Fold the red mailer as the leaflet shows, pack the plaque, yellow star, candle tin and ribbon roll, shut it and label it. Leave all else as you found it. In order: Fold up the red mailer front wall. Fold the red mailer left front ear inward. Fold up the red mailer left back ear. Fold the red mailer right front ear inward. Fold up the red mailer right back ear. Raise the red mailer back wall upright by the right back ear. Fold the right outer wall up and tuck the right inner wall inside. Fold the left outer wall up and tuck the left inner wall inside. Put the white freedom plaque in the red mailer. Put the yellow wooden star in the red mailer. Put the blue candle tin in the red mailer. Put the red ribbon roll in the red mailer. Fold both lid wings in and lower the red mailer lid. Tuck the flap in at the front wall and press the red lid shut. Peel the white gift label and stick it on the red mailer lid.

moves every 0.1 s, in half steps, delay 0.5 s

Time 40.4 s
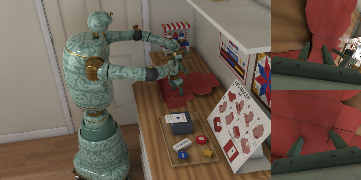C532 R550768657517598508549498413080e503692595 L565754701524576440505437423036e486695759

R498478492 L421482537522496497500e474414575
R497434482504494504500 L423480532526496497513e480414551
R483410461506476500500e490446432 L446488510540498501500e506414488
R454418443508458500500 L474502489556500502500e532420423
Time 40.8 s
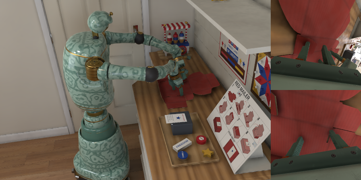C532 R550768657517598508549498413080e503692595 L566759688524575439505436423049e490699750

R436436434510446500500 L491508478564500502500e540440389
R422454436512438498490 L497512476562500502500e536470381
R404472453512436494500 L499520470544498501500e527504401
R391490468510436494500 L499528462526498501500e518532429
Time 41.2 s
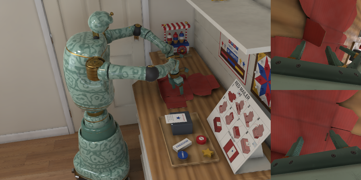C532 R550762656516598509551500414080e503689592 L552758694528583452506449414063e486685763

R385504476510438492500 L499530474
R383512480510438492500 L500528490
R383512482512438492500 L498522500
R391512483510444494500 L494518500
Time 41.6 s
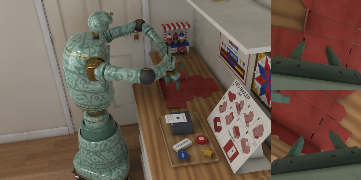C532 R538748643511597521578504438070e497682569 L549759690526596491506489401063e492672743

R430508488506464496500 L494516500
R472504497 L494520500
hold
hold
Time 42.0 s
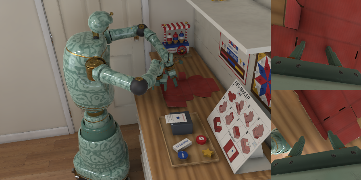C532 R514747637504595532598502480070e486686552 L549765685526597502507500400063e495678733

hold
hold
hold
hold
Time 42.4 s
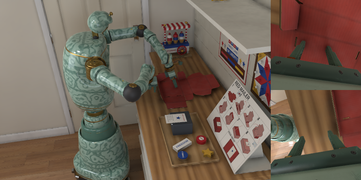C532 R499748635498593538600499506070e479689545 L549766685527596502507500400063e495679733

R502500500
R504502500
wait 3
R506548494 L494522500
R516590487 L494526500
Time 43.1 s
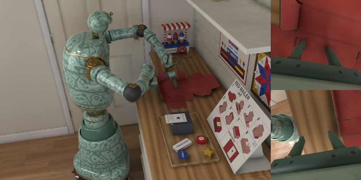C532 R499749635498593537600500506070e479689546 L549766685527596502507500400063e495679733

R548572490
R582528499
R597504515
R591500533500500500495
R566500560e552500564
